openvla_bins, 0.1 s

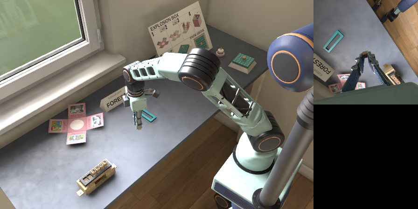R -81 79 1295, 0 70 71, 35 67 -66, 15. Base. Camera 1108, 0 -70 -71

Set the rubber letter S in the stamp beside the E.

115 139 117 128 121 122 0 128 128 128
